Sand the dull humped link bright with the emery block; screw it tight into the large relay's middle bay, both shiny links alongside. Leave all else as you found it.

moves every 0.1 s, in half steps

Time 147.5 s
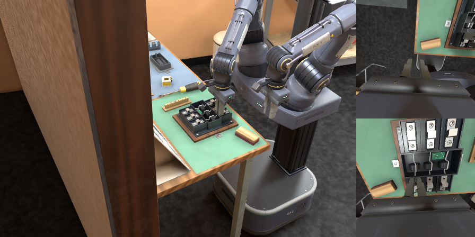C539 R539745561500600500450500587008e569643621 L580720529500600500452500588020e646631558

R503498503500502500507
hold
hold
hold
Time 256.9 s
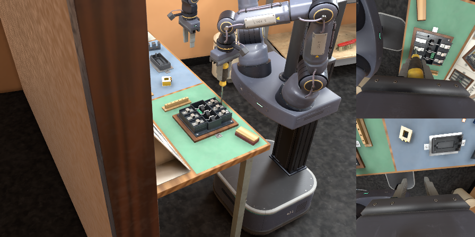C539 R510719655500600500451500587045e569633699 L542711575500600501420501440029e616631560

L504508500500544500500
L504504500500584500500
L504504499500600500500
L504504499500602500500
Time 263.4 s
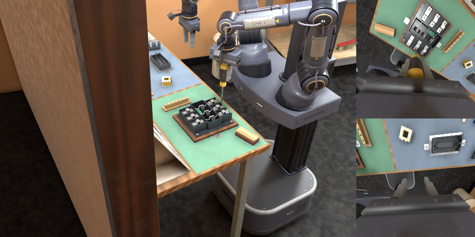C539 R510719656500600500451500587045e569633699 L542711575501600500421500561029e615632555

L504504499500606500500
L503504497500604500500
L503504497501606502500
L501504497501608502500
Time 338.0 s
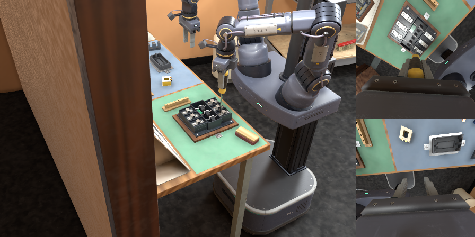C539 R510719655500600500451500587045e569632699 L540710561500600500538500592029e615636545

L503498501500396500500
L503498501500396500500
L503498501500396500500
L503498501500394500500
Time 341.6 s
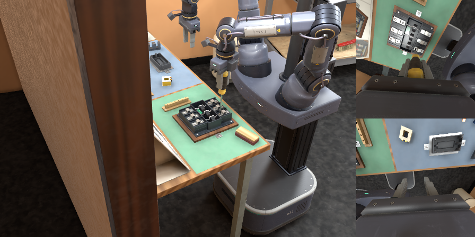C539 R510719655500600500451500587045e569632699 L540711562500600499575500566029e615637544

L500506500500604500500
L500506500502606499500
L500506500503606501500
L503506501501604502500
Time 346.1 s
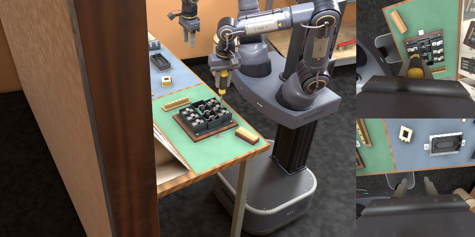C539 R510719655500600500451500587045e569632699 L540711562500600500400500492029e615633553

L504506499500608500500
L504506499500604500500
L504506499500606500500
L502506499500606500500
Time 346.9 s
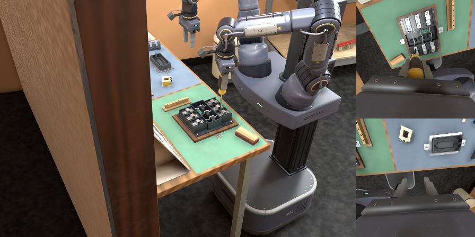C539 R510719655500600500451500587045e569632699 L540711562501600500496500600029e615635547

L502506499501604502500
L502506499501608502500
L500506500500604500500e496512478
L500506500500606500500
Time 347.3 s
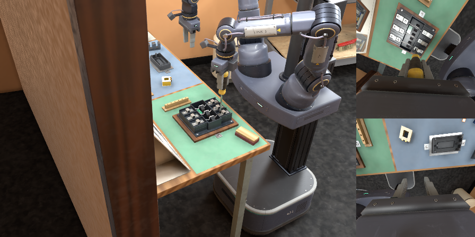C539 R510719655500600500451500587045e569632699 L540711562500600500568500573029e614637544

L502506499501604502500
L503506501501604502500
L501506502500606500500
L501506502500608500500
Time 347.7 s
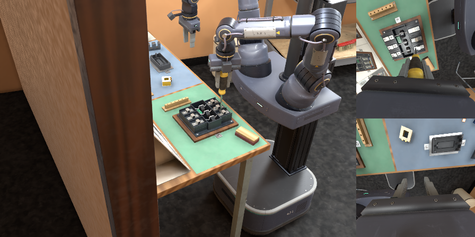C539 R510719655500600500451500587045e569632699 L540711562500600499600500503029e614639540

L501506502502608499500
L501506502502606499500
L503504501503594501500e494518474
L503498501
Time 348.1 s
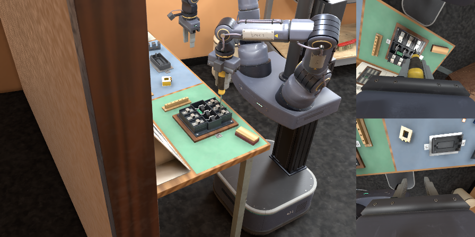C539 R510719655500600500451500587045e569632699 L540711562500600500574500432029e613642536

L503492501501494502500
L503490501500446500500
L503492501500414500500
L502498499500402500500
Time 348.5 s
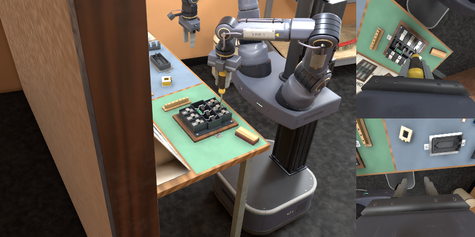C539 R510719655500600500451500587045e569632699 L540710562500600500591500459029e614641538

L502498499500398500500
L504498500500398500500
L504498500500398500500
L504498500500398500500
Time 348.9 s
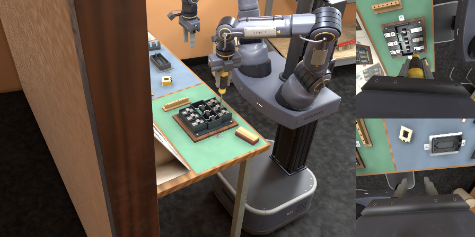C539 R510719655500600500451500587045e569632699 L540710561500600500593500536029e615638542

L503498501500400500500
L503498501500398500500
L503498501500398500500
L503498501500398500500
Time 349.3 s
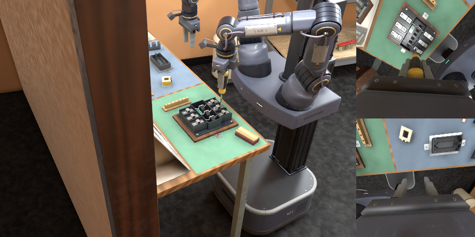C539 R510719655500600500451500587045e569632699 L540710562500600500542500591029e615636546

L503500501500400500500
L503500501500400500500
L503498501500396500500e500498506
L503498501500396500500
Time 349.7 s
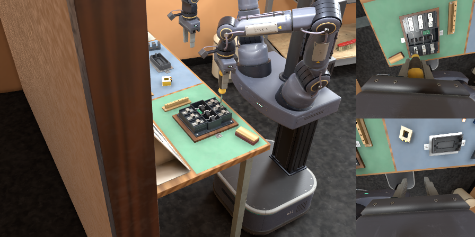C539 R510719655500600500451500587045e569632699 L540710562500600500466500594029e616635548

L503498501500398500500
L501498502500400500500
L503498501500398500500
L503498501500396500500
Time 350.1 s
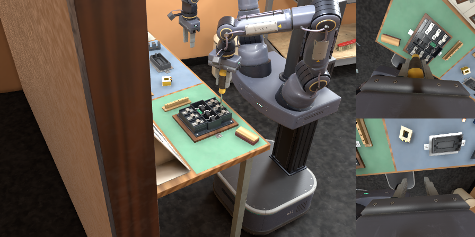C539 R510719655500600500451500587045e569632699 L540710562500600500410500543029e616634551

L501498502500398500500
L500498500498400501500
L500498500498398501500
L501498502501396502500
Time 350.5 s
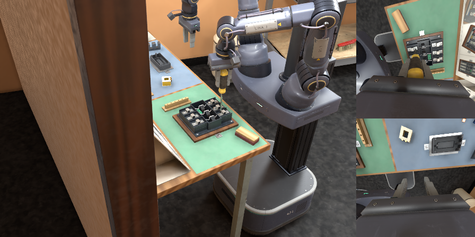C539 R510719655500600500451500587045e569632699 L540710562500600500406500467029e615633554

L500498500501404502500
L502498499500442500500
L503500501500482500500
hold
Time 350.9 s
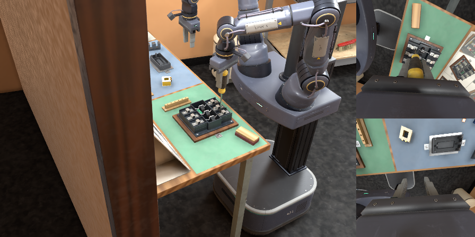C539 R510719655500600500451500587045e569632699 L540710562500600500430500429029e615632555

hold
L502504499
L504512499500508500500
L504510500500544500500
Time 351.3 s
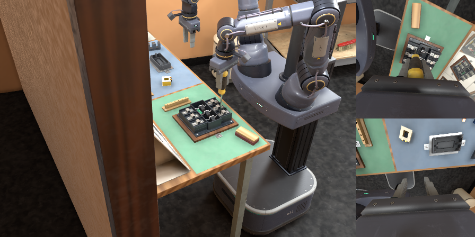C539 R510719655500600500451500587045e569632699 L540711562500600500428500430029e615632555

L504504500500582500500
L504504499500602500500
L504504499500606500500
L504504500500606500500
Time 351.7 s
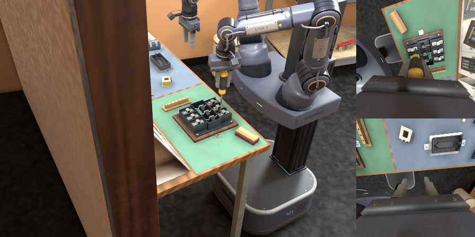C539 R510719655500600500451500587045e569632699 L540711562500600500400500493029e615633553

L504504500500604500500e497508482
L504504499500606500500
L504504499500606500500
L504504499500606500500
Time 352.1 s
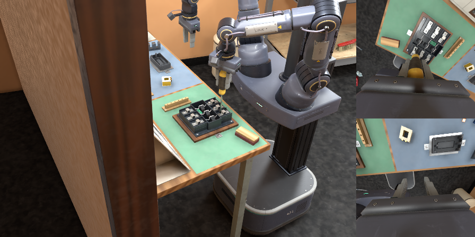C539 R510719655500600500451500587045e569632699 L540711562500600500425500566029e615634550

L502504499500606500500
L502504499500608500500
L502504499500608500500
L502504499500604500500
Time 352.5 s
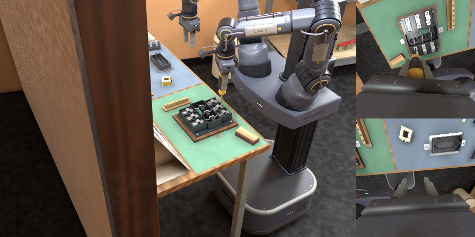C539 R510719655500600500451500587045e569632699 L540711562501600500495500600029e615635547

L502504499500606500500
L502504499501606502500
L502504499501606502500e498510477
L500504500500610500500
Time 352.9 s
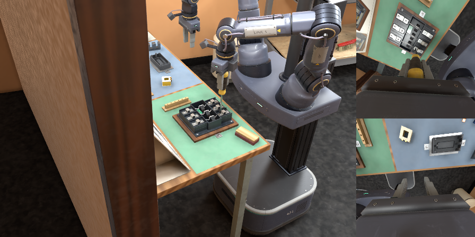C539 R510719655500600500451500587045e569632699 L540711561500600500567500574029e615637543

L500504500500604500500
L503504501501580502500
L503504501501554502500
L501504502501544502500
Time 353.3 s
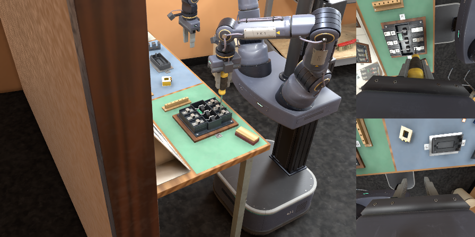C539 R510719655500600500451500587045e569632699 L540711561500600500596500527029e614639541

L501504502500542500500
L501504502500542500500
L503504501501542502500
L503498501500492500500
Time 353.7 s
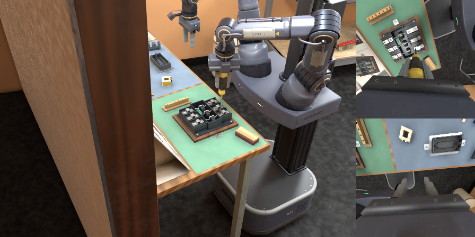C539 R510719655500600500451500587045e569632699 L540711561500600500600500501029e614639540

hold
hold
hold
hold
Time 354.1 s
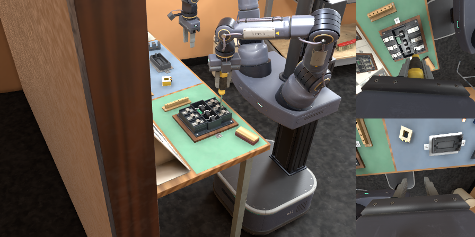C539 R510719655500600500451500587045e569632699 L540711561501600500599499511029e614639540

L502490499
L502482499500494500500
L503484501500458500500
L503492501500418500500
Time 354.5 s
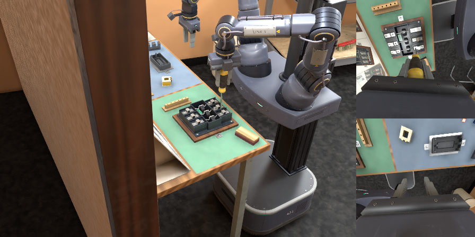C539 R510719655500600500451500587045e569632699 L540709561501600500594499533029e614638541

L503496501500400500500
L503496501500406500500
L503492501500438500500
L501490502500472500500
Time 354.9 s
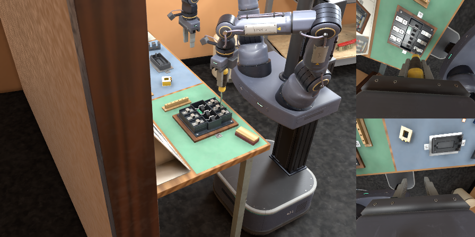C539 R510719655500600500451500587045e569632699 L540708562501600501562499579029e615636544

L497490508498482501500
L493492516498478501500
L493494520500472500500
L492498523500468500500
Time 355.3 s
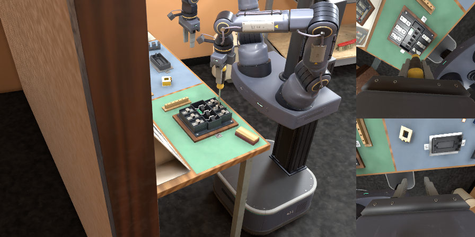C539 R510719655500600500451500587045e569632699 L538707565501600500546500589029e613636546

L492500523501468502500
L491498521501468502500
L492502518500470500500
L494506517500474500500
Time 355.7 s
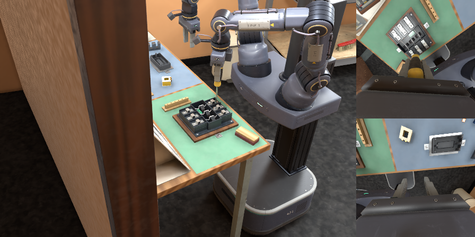C539 R510719655500600500451500587045e569632699 L536707569500600500523500597029e610636548

L498508512500482500500
L501508502500490500500
L502504499
L503500501501498502500
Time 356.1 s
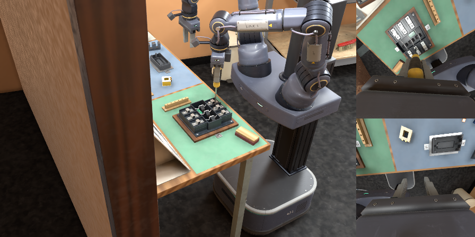C539 R510719655500600500451500587045e569632699 L535709570500600500516500599029e609636548

hold
hold
hold
L502508499
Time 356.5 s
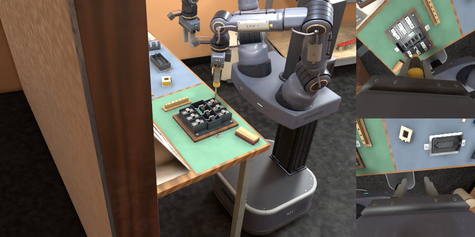C539 R510719655500600500451500587045e569632699 L535709570500600500516500599029e610636548

L502516499498508501500
L502510499498544501500
L502506499500582500500e490512480
L501506497500600500500
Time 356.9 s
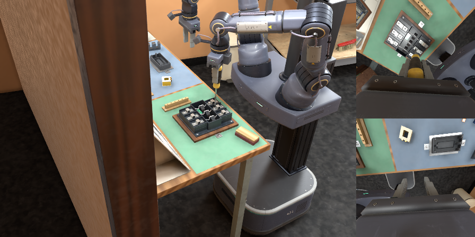C539 R510719655500600500451500587045e569632699 L535710570500600500555500583029e609637546

L501506497500604500500
L500506500500602500500
L500506500500604500500
L500506500500606500500
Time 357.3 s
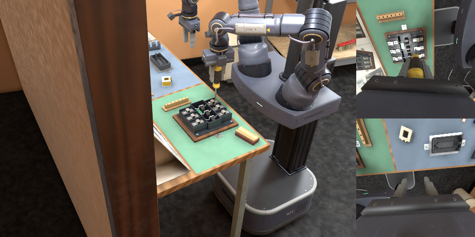C539 R510719655500600500451500587045e569632699 L535710570500600500598500520029e607640542

L502506499501602502500
L502506499501604502500e493520472
L500506500501604502500
L501504502500604500500
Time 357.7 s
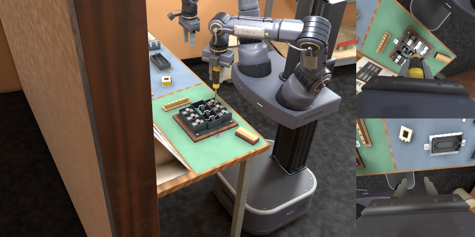C539 R510719655500600500451500587045e569632699 L535710570500600500583500445029e605643537

L501504502501596502500
L503498501501558502500
L502490499501514502500
L502490499500460500500
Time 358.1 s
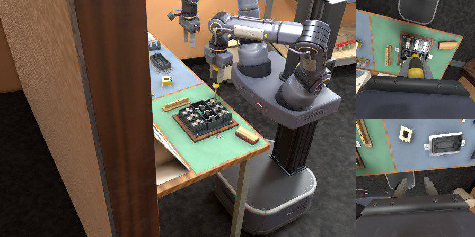C539 R510719655500600500451500587045e569632699 L535710570500600500564500423029e605645535

L502494499500418500500
L502496499500398500500
L504498500500394500500
L504498499500398500500
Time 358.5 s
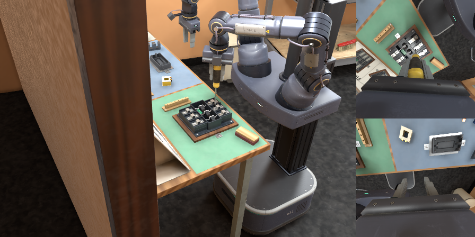C539 R510719655500600500451500587045e569632699 L535709570500600500599500488029e607641540

L504498499500398500500
L504498500500394500500e506490515
L503498501498394501500
L503498501498398501500
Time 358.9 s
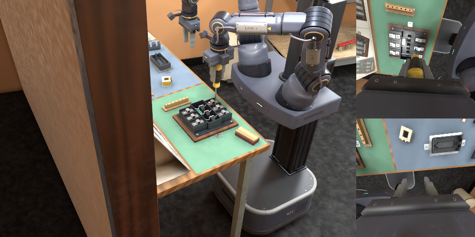C539 R510719655500600500451500587045e569632699 L535709570500600500578500563029e608639544

L503498501500398500500
L504498500500398500500
L504498499500396500500
L503498501501396502500
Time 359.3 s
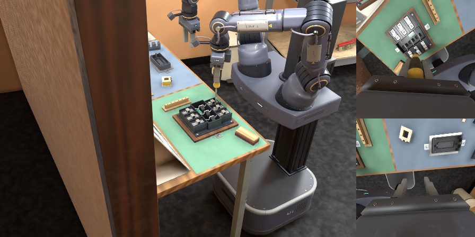C539 R510719655500600500451500587045e569632699 L535709570500600500510500600029e609636548

L503498501500396500500
L503500501500396500500
L503500501500394500500
L503498501500396500500
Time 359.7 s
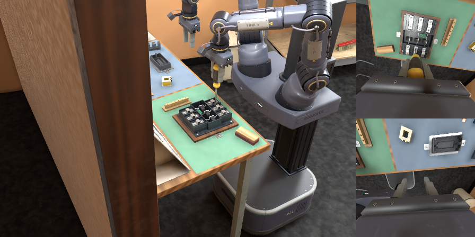C539 R510719655500600500451500587045e569632699 L536709570501600500435500576029e610634552

L503498501500396500500
L501498502501396502500e501496508
L501498502498396501500
L502498499500396500500
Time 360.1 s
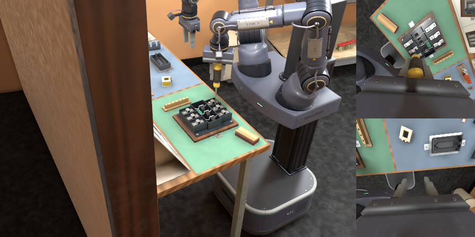C539 R510719655500600500451500587045e569632699 L535709571501600500400501507029e610633554

L502498499500396500500
L502498499500398500500
L501498502500404500500
L501498502499440503500
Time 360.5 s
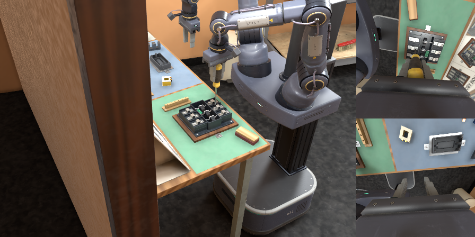C539 R510719655500600500451500587045e569632699 L535709571501600500421501439029e610632558

L502498499
L504498499500498500500
hold
L503498501500500500500
hold
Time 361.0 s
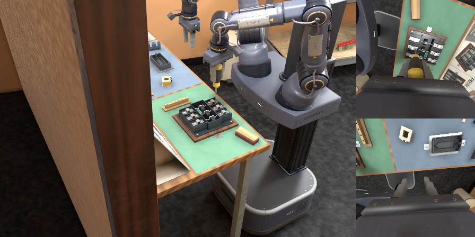C539 R510719655500600500451500587045e569632699 L535709571500600500423500436029e610632558

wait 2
L500500500
L498500501
L499506503
L501512502500506500500
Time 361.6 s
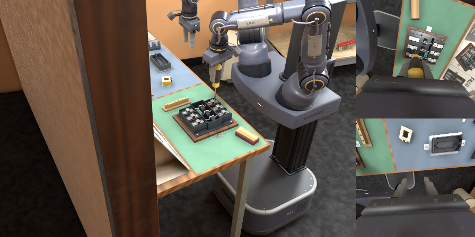C539 R510719655500600500451500587045e569632699 L535710571500600500423500436029e610632558

L503508501500544500500
L502504499501584502500
L504504499503600501500
L504504499501606502500
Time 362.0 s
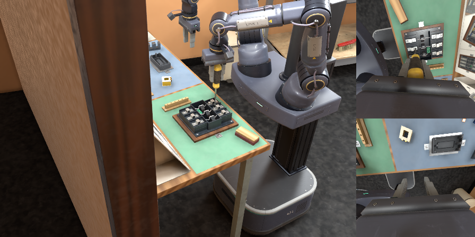C539 R510719655500600500451500587045e569632699 L535711571501600500401501483029e609633556

L504504500500604500500
L502504499500604500500
L504504499500604500500e498510477
L504504499501606502500
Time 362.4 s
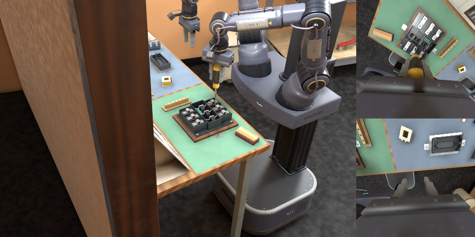C539 R510719656500600500451500587045e569632699 L535711571501600500419501558029e609634553

L503504497501606502500
L501504497500606500500
L501504497498606501500
L502504499499606503500
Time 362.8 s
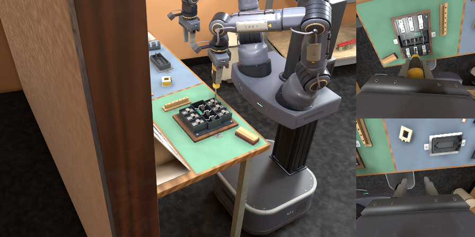C539 R510719655500600500451500587045e569632699 L535711571501600500485500599029e609636549

L501504497501606502500
L501504497500606500500
L501504497501606502500
L502504499499604503500
